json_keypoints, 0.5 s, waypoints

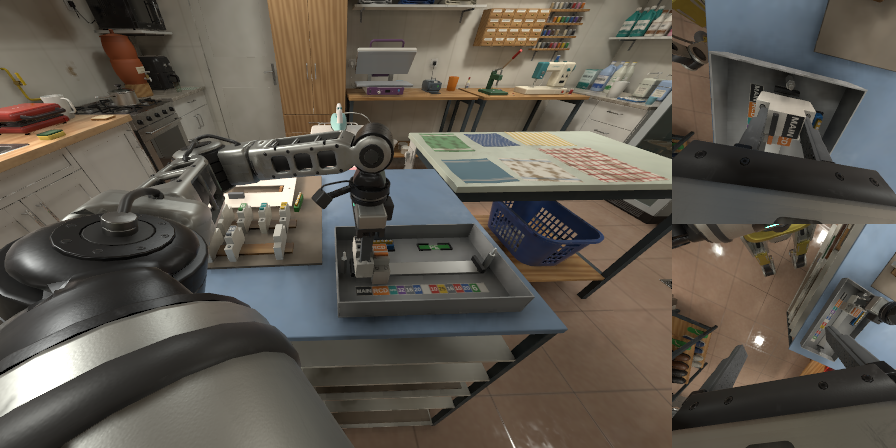R 279 -41 443, 0 0 -100, 0 100 0, 110. L 367 277 93, 1 0 -100, 64 77 0, 44. Base. Head 48 39. Camera 97 64 426, 52 58 -63, 74 -67 0
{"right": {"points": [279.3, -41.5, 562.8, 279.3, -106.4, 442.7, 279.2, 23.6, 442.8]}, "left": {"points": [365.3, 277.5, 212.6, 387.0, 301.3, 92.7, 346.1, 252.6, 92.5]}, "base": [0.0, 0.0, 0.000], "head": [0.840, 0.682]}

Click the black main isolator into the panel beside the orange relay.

{"right": {"points": [278.9, -41.9, 562.9, 278.9, -106.8, 442.8, 278.8, 23.2, 443.0]}, "left": {"points": [366.5, 276.8, 207.0, 384.9, 297.3, 87.1, 350.6, 255.5, 86.9]}, "base": [-0.1, 0.0, 0.000], "head": [0.839, 0.680]}
